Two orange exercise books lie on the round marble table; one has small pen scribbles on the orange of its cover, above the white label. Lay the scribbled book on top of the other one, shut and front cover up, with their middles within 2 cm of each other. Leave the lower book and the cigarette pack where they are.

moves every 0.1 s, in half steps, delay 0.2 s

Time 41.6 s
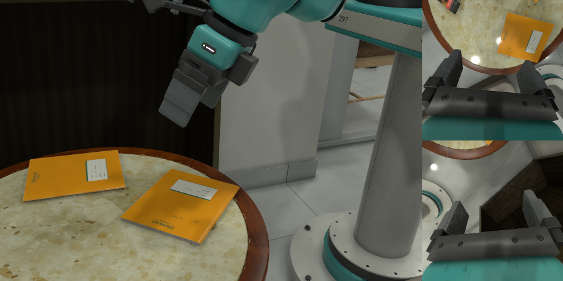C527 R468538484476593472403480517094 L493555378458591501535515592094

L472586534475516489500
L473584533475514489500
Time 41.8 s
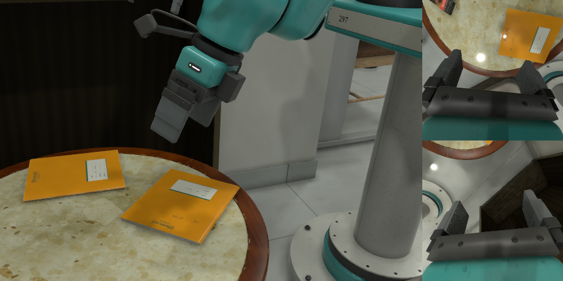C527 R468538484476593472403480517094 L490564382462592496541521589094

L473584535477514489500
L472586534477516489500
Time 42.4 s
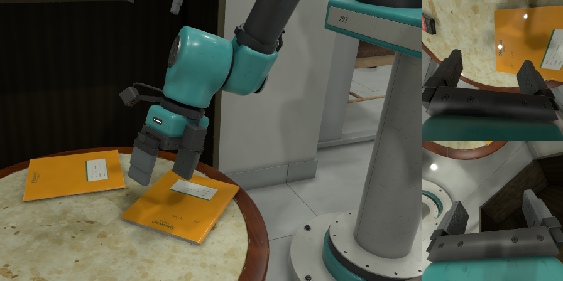C527 R468538484476593472403480517094 L481592392472593476559536572094

L496512507
hold
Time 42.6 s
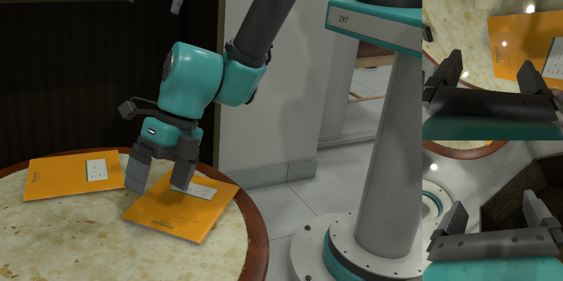C527 R468538484476593472403480517094 L479597394474592473562538568094

hold
L500502500
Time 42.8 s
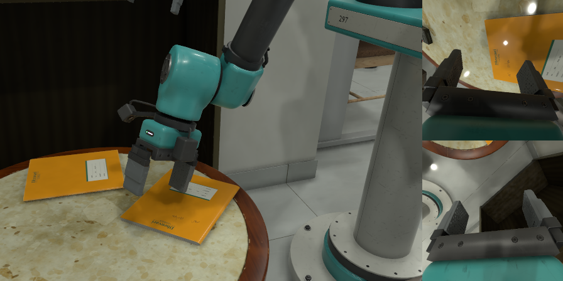C527 R468538484476593472403480517094 L479598395474592472563538568094

L499516501
L497530503
L497534503
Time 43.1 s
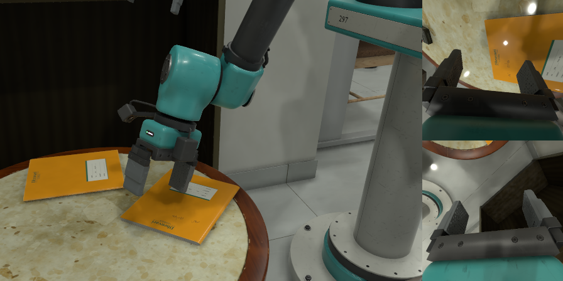C527 R468538484476593472403480517094 L479598395474592472563539568094

L499532501
L500526500
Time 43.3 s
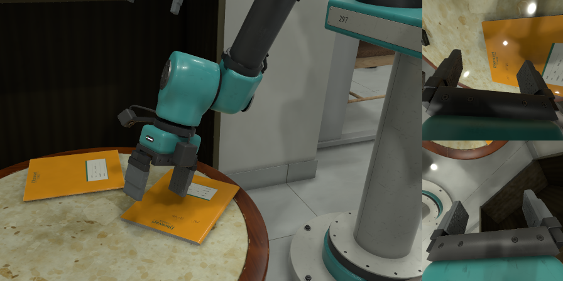C527 R468538484476593472403480517094 L478602395474592472563538568094

L503522500
L518512507
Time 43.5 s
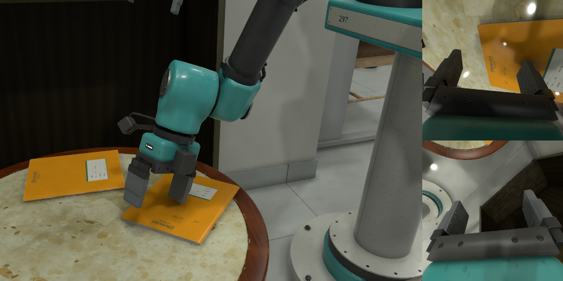C527 R468538484476593472403480517094 L478604395474592472563538568094

L538512513
L555512518
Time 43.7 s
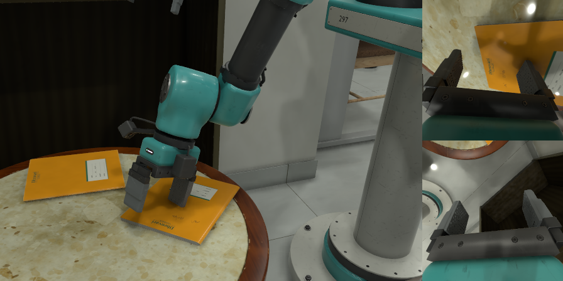C527 R468538484476593472403480517094 L478606395474592472563538568093

L562512523
L564512524
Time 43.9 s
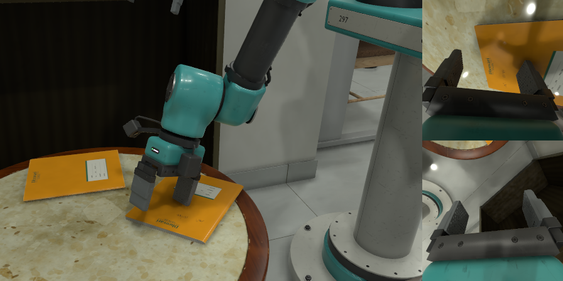C527 R468538484476593472403480517094 L481606397474592472563538568093

L562512523
L555512518
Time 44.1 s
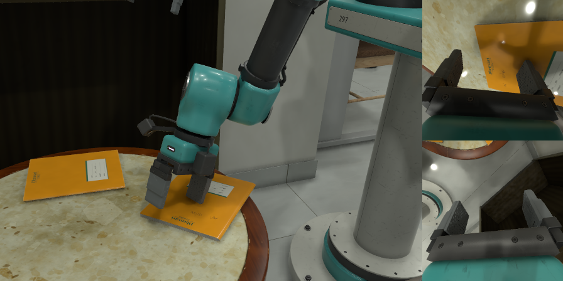C527 R468538484476593472403480517094 L488606399474592472562538568093

L544510516
L525510508
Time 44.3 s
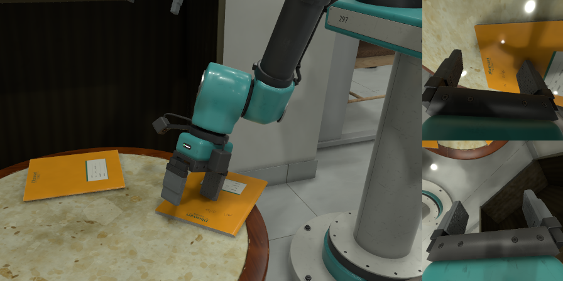C527 R468538484476593472403480517094 L494606401474592472563538568093

hold
L504510501
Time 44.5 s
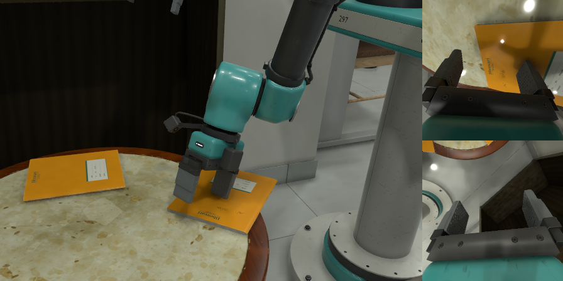C527 R468538484476593472403480517094 L499606403474592472562538568093

hold
L506506503
L508484503490498504500
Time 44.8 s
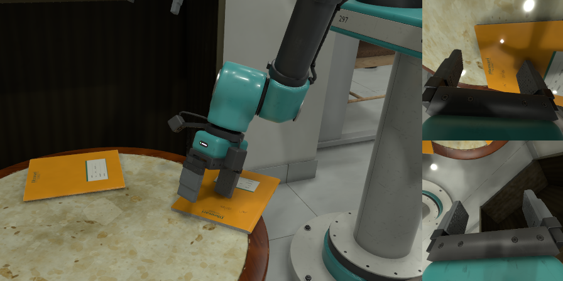C527 R468538484476593472403480517094 L499606403474593472563538568093

L510462507482494510500
L524460527477490514500
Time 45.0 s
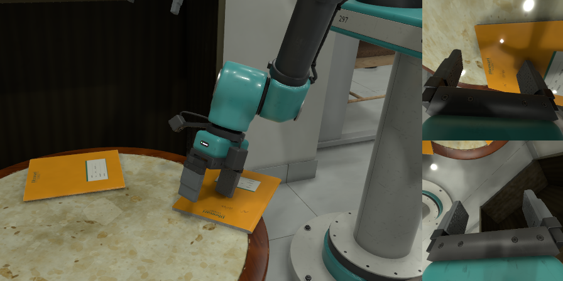C527 R468538484476593472403480517094 L500606403474592472562539568094

L540470548473488518500
L548482559472488520500
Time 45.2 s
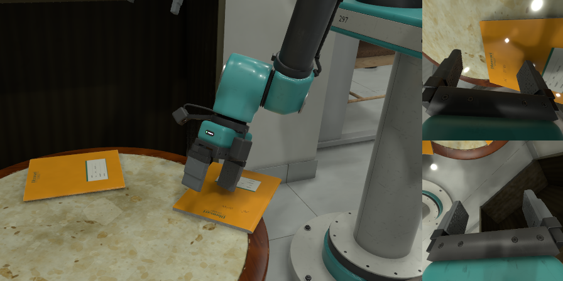C527 R468538484476593472403480517094 L502601405471589464558546567094

L551488565470486518500
L551490565470486518500
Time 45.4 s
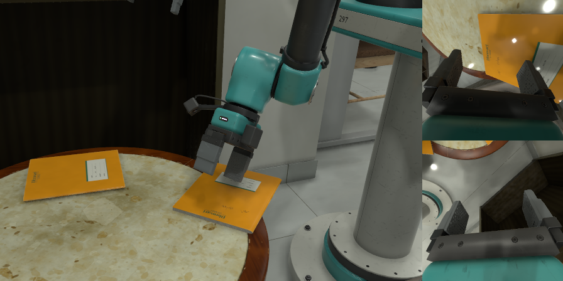C527 R468538484476593472403480517094 L507598411466582454551557564094

L552492566470486518500
L551494562472486517500
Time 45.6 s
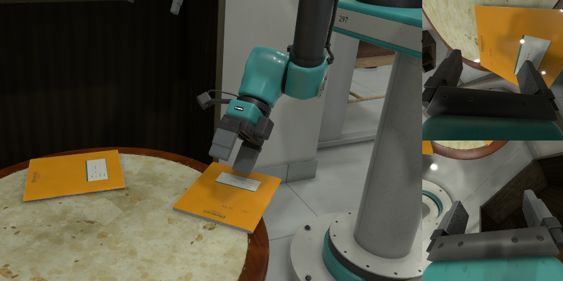C527 R468538484476593472403480517094 L512597418463574443544567560094

L548500559472486517500
L537518542472486517500
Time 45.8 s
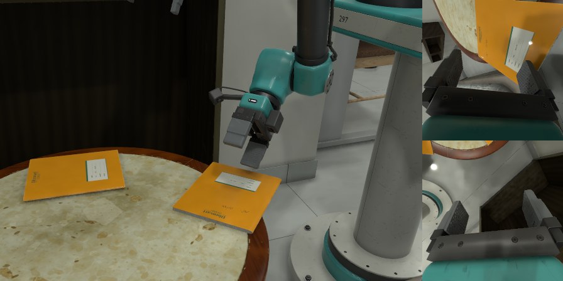C527 R468538484476593472403480517094 L518596425462565434536576554094

L521536524475488517500
L510546507477490514500
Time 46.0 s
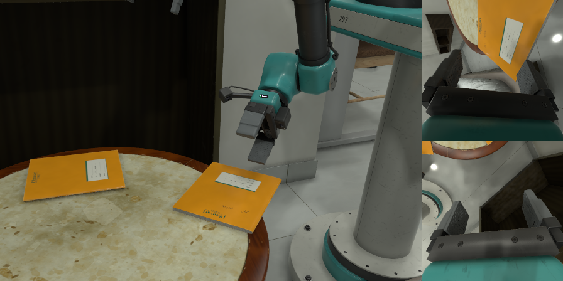C527 R468538484476593472403480517094 L522596431461555426528584547094

L500546492480490511500
L492532475487494507500
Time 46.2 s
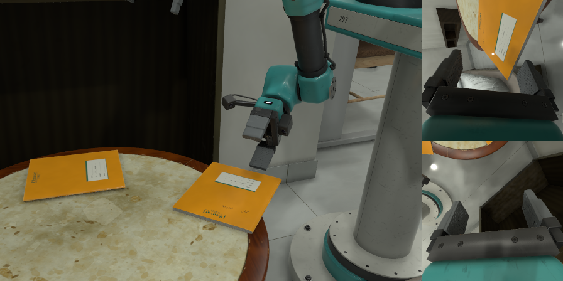C527 R468538484476593472403480517094 L524601433461545420520589540094

L484514462
L483502460
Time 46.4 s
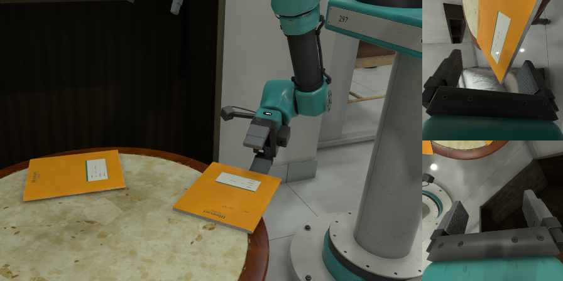C527 R468538484476593472403480517094 L524606431463538415516592535094

L484500465
L490500479
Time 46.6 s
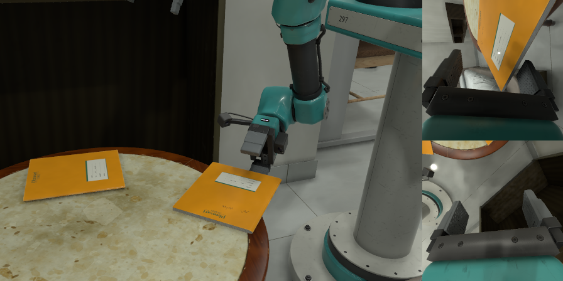C527 R468538484476593472403480517094 L522607427463537415515593534094

hold
L500500500
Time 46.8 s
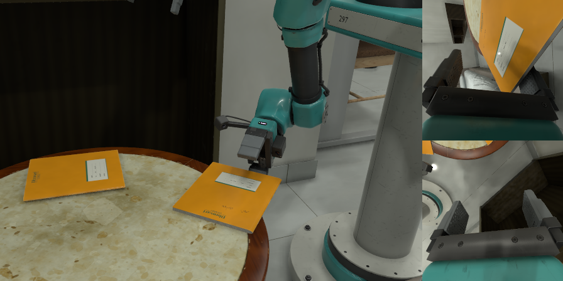C527 R468538484476593472403480517094 L520607423463537415515593534094

hold
L500500500500500500460
L500496500500500500460
L500492500500500500460
